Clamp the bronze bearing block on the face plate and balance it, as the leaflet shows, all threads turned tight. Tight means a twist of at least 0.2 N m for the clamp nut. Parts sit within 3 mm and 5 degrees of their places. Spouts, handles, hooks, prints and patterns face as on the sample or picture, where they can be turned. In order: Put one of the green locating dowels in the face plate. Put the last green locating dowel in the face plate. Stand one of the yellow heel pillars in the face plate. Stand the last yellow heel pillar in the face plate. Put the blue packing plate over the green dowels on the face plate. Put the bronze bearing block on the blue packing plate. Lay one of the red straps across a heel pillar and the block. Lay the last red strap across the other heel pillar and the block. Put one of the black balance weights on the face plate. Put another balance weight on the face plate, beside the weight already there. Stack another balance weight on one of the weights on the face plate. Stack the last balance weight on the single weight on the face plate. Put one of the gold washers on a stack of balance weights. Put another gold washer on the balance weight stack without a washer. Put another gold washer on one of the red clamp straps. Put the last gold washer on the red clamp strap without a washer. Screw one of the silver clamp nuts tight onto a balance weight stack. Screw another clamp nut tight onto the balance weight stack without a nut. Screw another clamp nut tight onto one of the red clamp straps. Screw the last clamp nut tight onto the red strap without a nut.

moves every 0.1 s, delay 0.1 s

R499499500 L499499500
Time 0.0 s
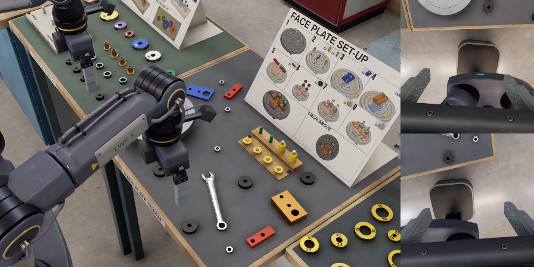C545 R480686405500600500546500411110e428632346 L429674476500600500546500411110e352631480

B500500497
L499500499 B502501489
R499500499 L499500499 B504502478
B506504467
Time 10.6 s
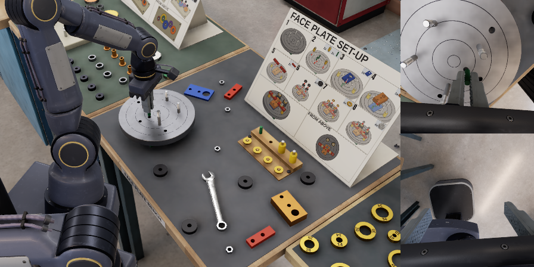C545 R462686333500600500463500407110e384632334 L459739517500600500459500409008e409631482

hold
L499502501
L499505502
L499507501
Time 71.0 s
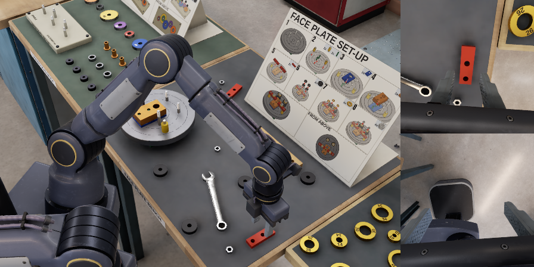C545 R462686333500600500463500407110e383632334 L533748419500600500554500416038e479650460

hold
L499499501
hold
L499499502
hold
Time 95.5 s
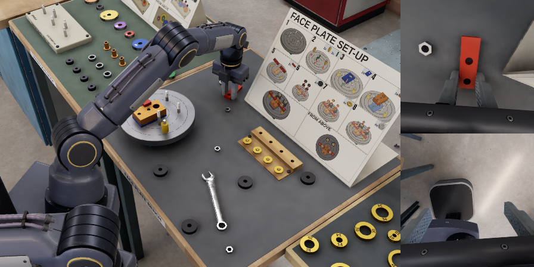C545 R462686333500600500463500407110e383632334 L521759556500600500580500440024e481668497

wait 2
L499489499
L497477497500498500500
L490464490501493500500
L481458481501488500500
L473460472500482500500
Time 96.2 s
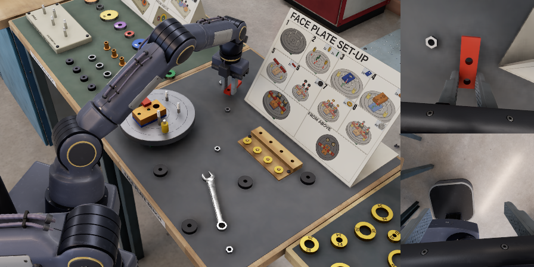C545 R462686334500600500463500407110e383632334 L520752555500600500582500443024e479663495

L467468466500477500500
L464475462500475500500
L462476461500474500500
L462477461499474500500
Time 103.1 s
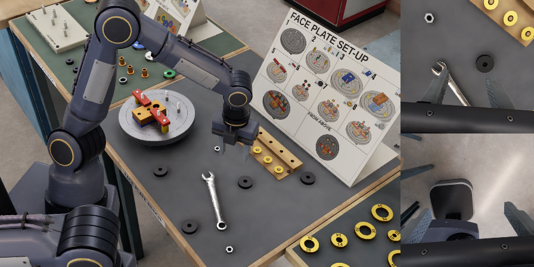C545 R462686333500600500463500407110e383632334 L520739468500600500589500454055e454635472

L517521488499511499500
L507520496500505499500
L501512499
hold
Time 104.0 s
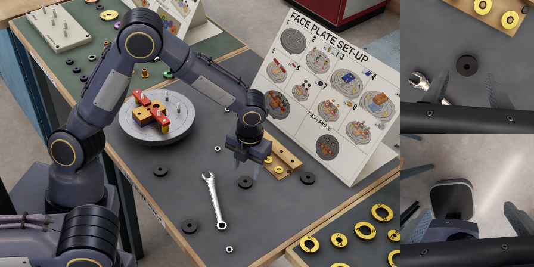C545 R462686333500600500463500407110e383632334 L527748463500600500582500442055e466640467

L499520501
L499522501
L499519501
L499512500
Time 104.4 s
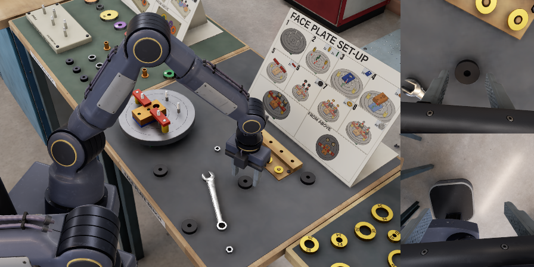C545 R462686333500600500463500407110e383632334 L527756464500600500582500442055e470643466

L499506500
hold
hold
L499499500500500500460
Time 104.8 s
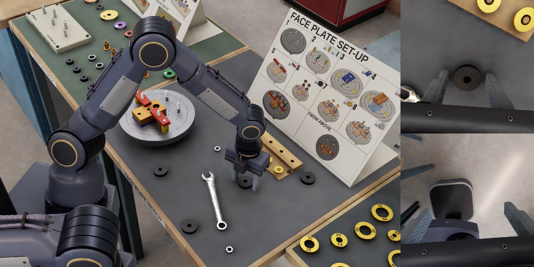C545 R462686333500600500463500407110e383632334 L527760464500600500582500442055e472645466

L499499500500500500460
L499499500500500500460
L499499500500500500460
L499499500500500500490
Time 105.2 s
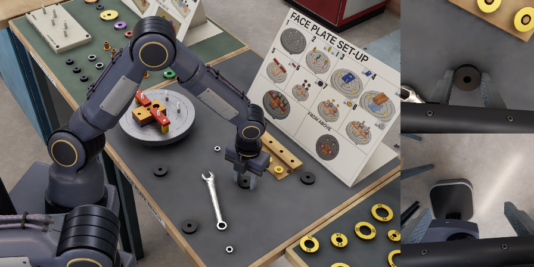C545 R462686333500600500463500407110e383632334 L527760463500600500582500442040e472645466

L499499500500500500490
L499499500500500499490
hold
L499499500500500500500
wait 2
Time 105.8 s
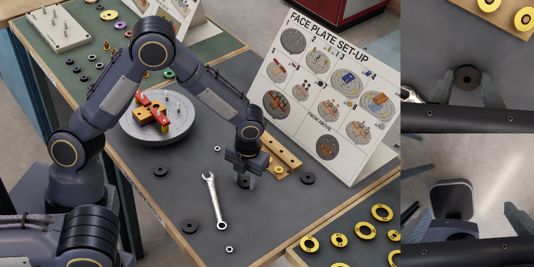C545 R462686333500600500463500407110e383632334 L527760463500600500581500442039e472645466

hold
hold
L498488502
L496477505
L488470514
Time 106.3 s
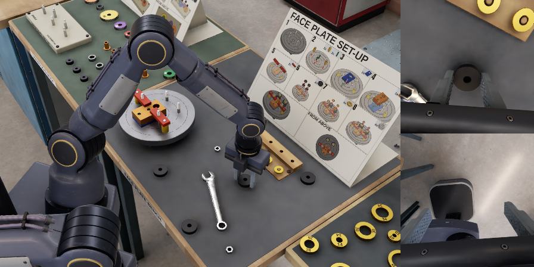C545 R462686333500600500463500407110e383632334 L526755464500600500582500442039e469643467

L479468525
L471472536
L466477543
L465481544
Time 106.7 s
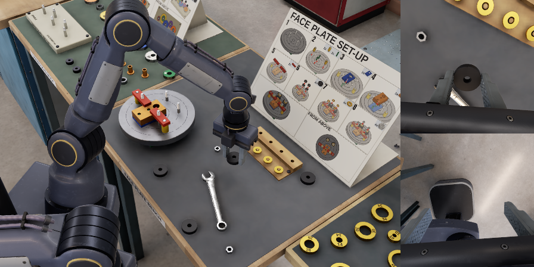C545 R462686333500600500463500407110e383632334 L517745476500600500581500442039e458637473

L464482545
L464482544
L464481545
L465481544
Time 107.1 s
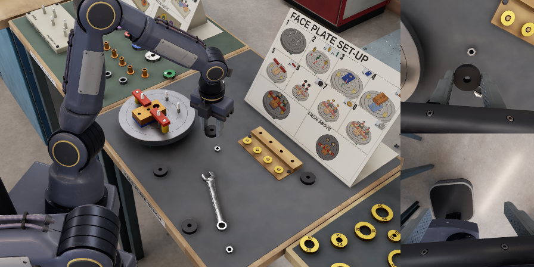C545 R462686333500600500463500407110e384632334 L503737495500600500581499442039e442633481

L464482545
L464482545
L465481545
L465481544
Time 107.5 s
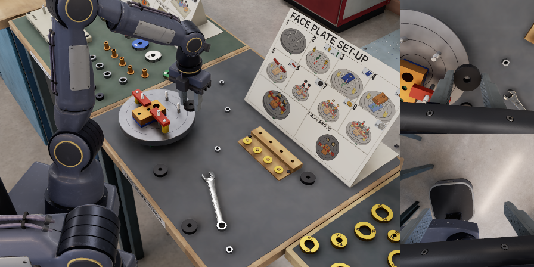C545 R462686333500600500463500407110e384632334 L488730514500600500581499442039e428632485

L465483544
L468490540
L473500533
L482511522
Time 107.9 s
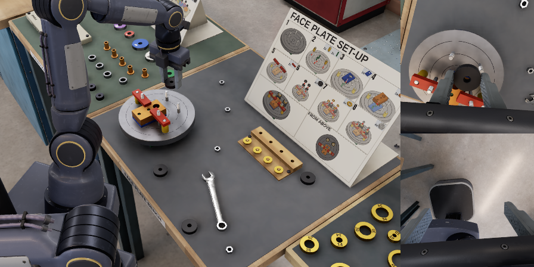C545 R462686333500600500463500407110e384632334 L473725533500600500581500442039e423631485

L490519513
L495522506
L497520502
L498512500
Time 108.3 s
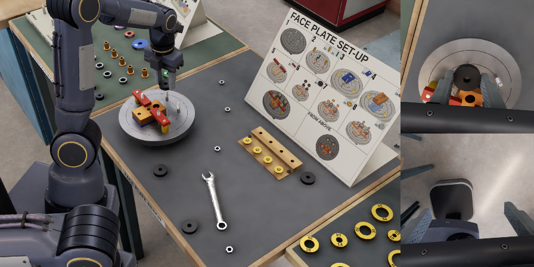C545 R462686333500600500463500407110e384632334 L471732537500600500581500442039e429631485

L499504500
hold
hold
L500502499
L501505499
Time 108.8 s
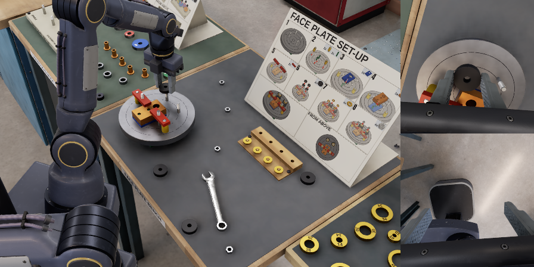C545 R462686333500600500463500407110e384632334 L471735537500600500582500442039e433632485

L500507499
L499507500
L499505500
hold
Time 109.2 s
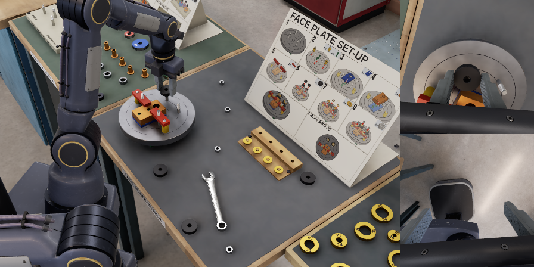C545 R462686333500600500463500407110e384632334 L471738537500600500581500442039e435632485

hold
hold
L499504500
L499510500
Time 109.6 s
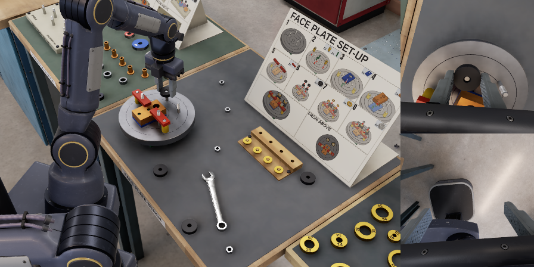C545 R462686333500600500463500407110e384632334 L471739537500600500581500442039e437633485

L499513500
L499513500
L499511500
L499508500
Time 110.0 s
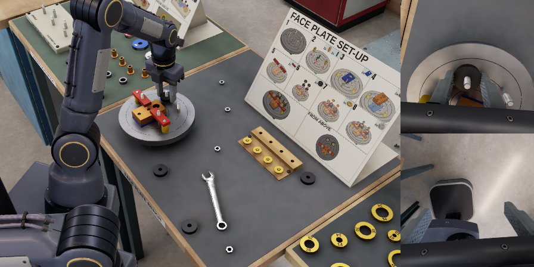C545 R462686333500600500463500407110e384632334 L471744537500600500581500442039e441634485

L499503500
hold
hold
L499501500500500500510
L499501500500500500508
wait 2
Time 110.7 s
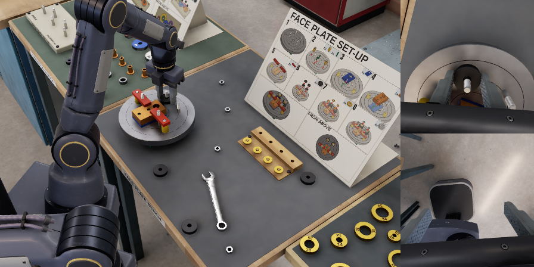C545 R462686333500600500463500407110e384632334 L471746537500600500581500442039e443635485

hold
hold
hold
hold
L500487499
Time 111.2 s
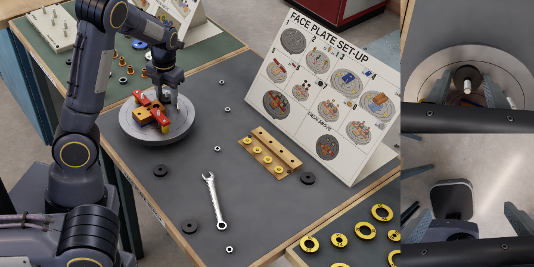C545 R462686333500600500463500407110e384632334 L471746537500600500581500442047e444635486

L500473499
L498456499
L498447498
L500451488
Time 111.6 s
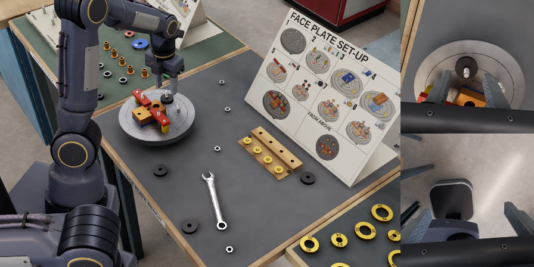C545 R462686333500600500463500407110e384632334 L471730536500600500581500442047e428631485

L503461476500500500507
L506480460
L508496447
L509505441
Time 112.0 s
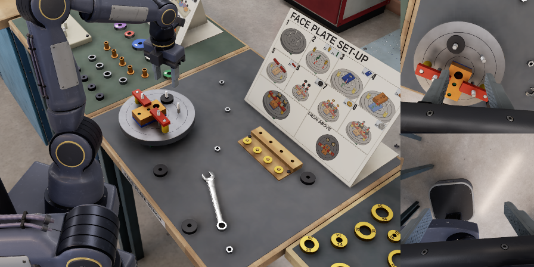C545 R462686333500600500463500407110e384632334 L473720524500600501582500442054e413632485

L510508440499500500500
L510509438
L509509440
L509509440
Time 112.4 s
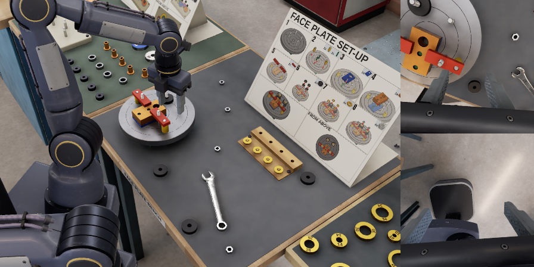C545 R462686333500600500463500407110e384632334 L477723499500600501581500442054e407633486

L510510439
L510510438
L510509439
L509509440
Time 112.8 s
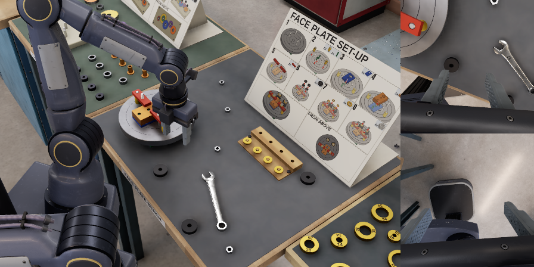C545 R462686333500600500463500407110e384632334 L481727473500600501581500442054e412632487

L509510438
L510509439
L510510440
L509513443
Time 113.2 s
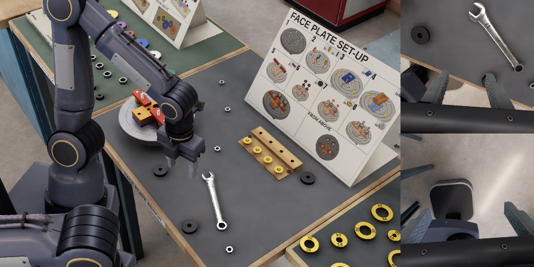C545 R462686333500600500463500407110e384632334 L486732445500600501581501442054e433632484

L508518450
L506523462
L504527477
L501527489
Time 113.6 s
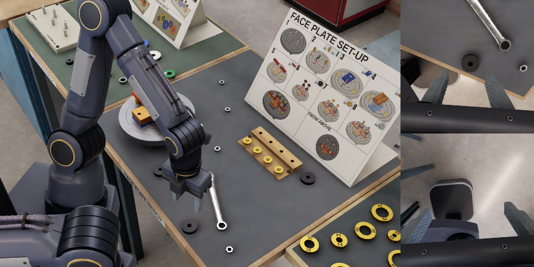C545 R462686333500600500463500407110e383632334 L488741428500600500582500442054e449634476

L499524496
L499514500
hold
L500500501
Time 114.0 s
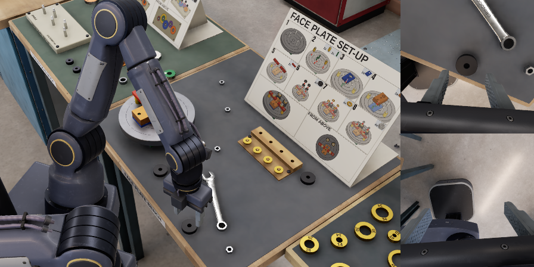C545 R462686333500600500463500407110e383632334 L488748427500600500582500442054e454635473

hold
L500501500
L499507501
L499514502
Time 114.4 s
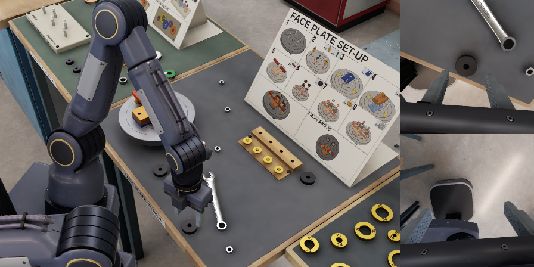C545 R462686333500600500463500407110e383632334 L489749427500600500582500442054e455635473

L499520502
L499522501
L499519501
L499512500
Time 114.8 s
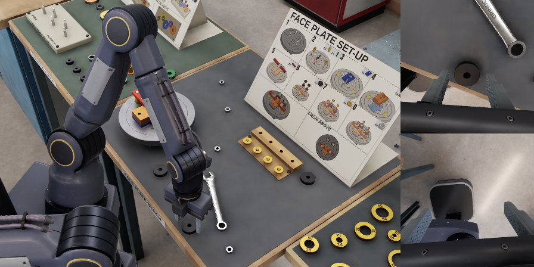C545 R462686333500600500463500407110e383632334 L489758428500600500581500442054e461638469

L499505500
hold
hold
L499500500500500500460
L499500500500500500460
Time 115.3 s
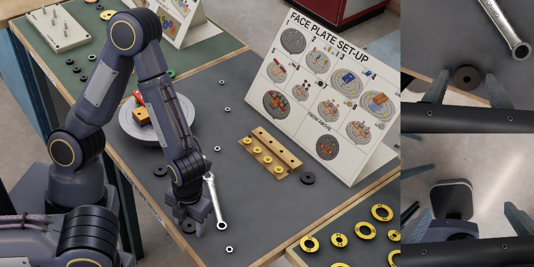C545 R462686333500600500463500407110e383632334 L488760428500600500582500442054e463639468

L500499501500500500460
L500499501500500500460
L499499500500500500490
L499499500500500500490
L499499500500500500490
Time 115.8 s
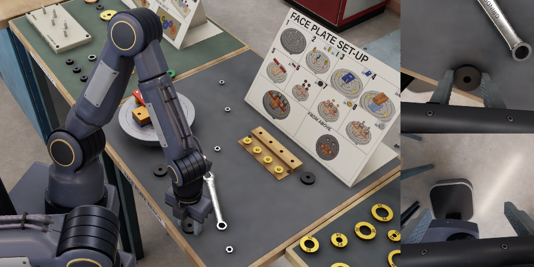C545 R462686333500600500463500407110e383632334 L489760428500600500582500442039e463639468

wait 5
L499489502
L499477505
L498468516
L496464530
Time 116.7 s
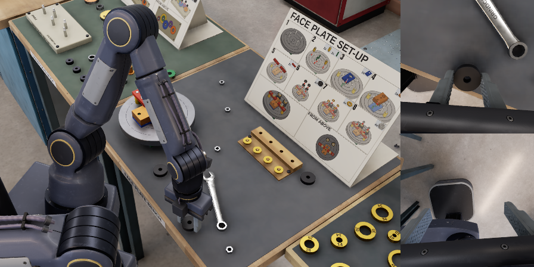C545 R462686333500600500463500407110e383632334 L489754429500600500582500442039e455636473

L495469543
L495476552
L494481556
L494482557
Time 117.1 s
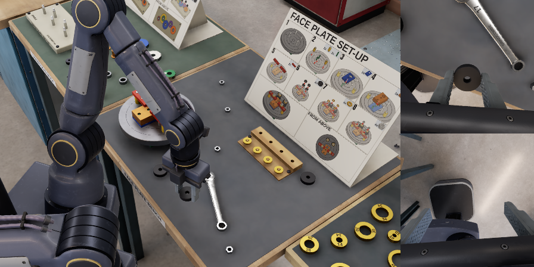C545 R462686333500600500463500407110e383632334 L487743445500600500582500442039e441633481

L494482556
L494482556
L494482556
L494481557
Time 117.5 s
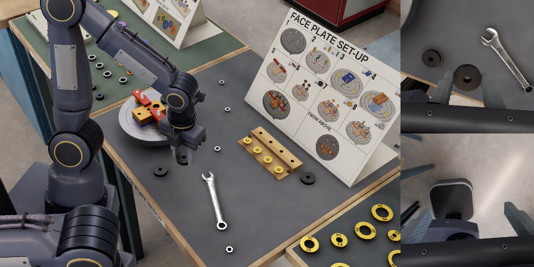C545 R462686333500600500463500407110e384632334 L485735471500600499582500442039e420631485

L494481555
L495481556
L495482555
L494482556
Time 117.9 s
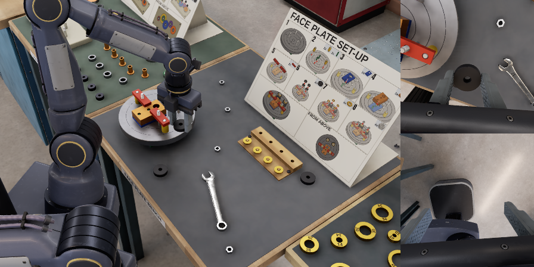C545 R462686333500600500463500407110e384632334 L483728492500600499582500442039e415631485

L494485554
L495489552
L496500541
L497511527
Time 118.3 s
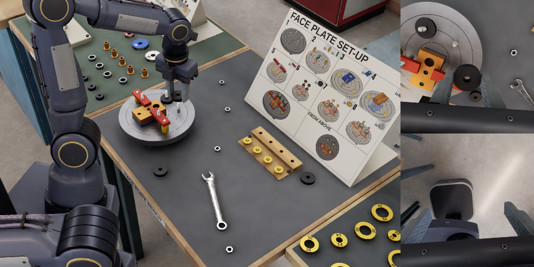C545 R462686333500600500463500407110e384632334 L481721517500600499582500442039e419631484

L498520515
L499524508
L499524503
L499519501
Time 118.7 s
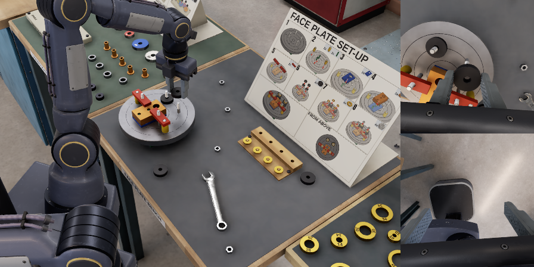C545 R462686333500600500463500407110e384632334 L480729523500600500582500442039e425631484

L499511499
hold
hold
hold
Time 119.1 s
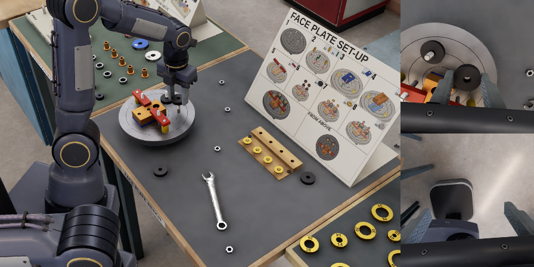C545 R462686333500600500463500407110e384632334 L480735523500600500582500442039e429631484

L499503499
L499506499
L499508499
L499508499
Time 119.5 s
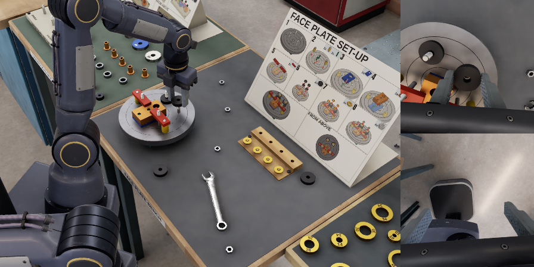C545 R462686333500600500463500407110e384632334 L480737523500600500582500442039e430632484

hold
L499501500500500499500
hold
hold
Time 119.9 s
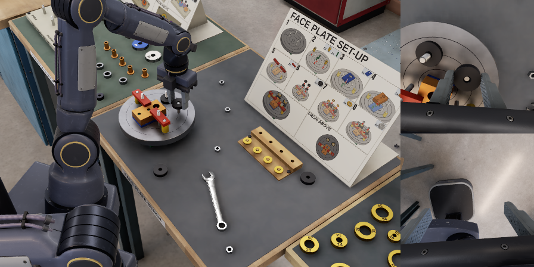C545 R462686333500600500463500407110e384632334 L480739523500600500582500442039e431632485

L499504500
L499510500
L499514500
L498513500
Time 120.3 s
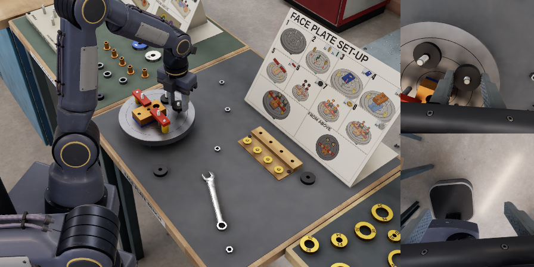C545 R462686333500600500463500407110e384632334 L480742523500600500582500442039e433632485

L499511500
L499508500
hold
hold
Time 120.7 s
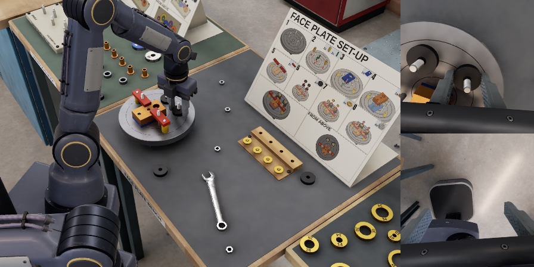C545 R462686333500600500463500407110e384632334 L480746523500600500582500442039e437633485

hold
L499501500500500500510
L499501500500500500508
hold
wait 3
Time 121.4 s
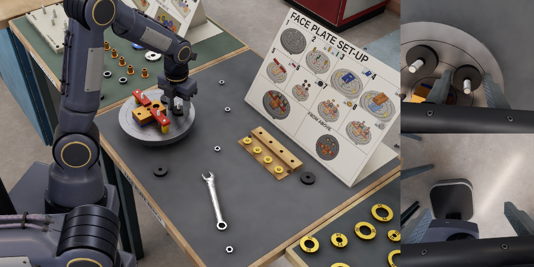C545 R462686333500600500463500407110e384632334 L480746523500600500582500442047e438633485

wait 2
L499489500
L499477499
L503464497
L509458493500499500507
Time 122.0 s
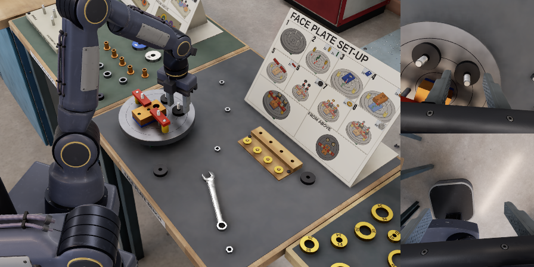C545 R462686333500600500463500407110e384632334 L481738522500600500582500442047e431632485

L521466486
L533481479500498500500
L542496473500498500500
L547504470500497500500
